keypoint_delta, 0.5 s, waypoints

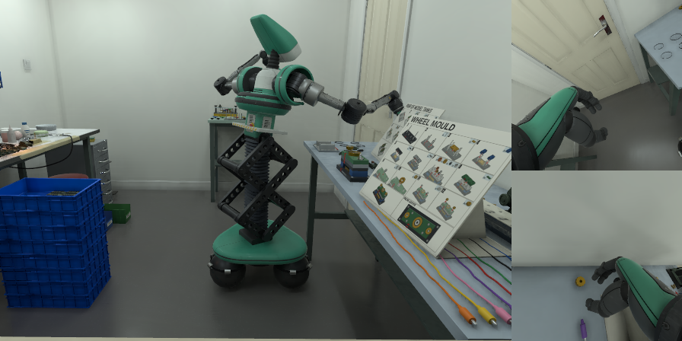R 804 276 1762, 0 100 1, 80 1 -60, 38, tips 15 20 125, 23 73 126, 6 74 125, -10 40 66, -21 39 59. L 152 39 2309, 1 100 1, -96 1 -27, 36, tips 15 -21 124, 24 -72 125, 6 -73 126, -10 -40 66, -21 -39 60. Base. Camera 1164, 0 26 97, 100 -2 0

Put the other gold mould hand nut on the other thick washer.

R533540494505500505496499494t500500500i500500500r500500500l500500500 L500500500504500501495500499t500500500i500500500m500501500r500500499l500500500 B500500500
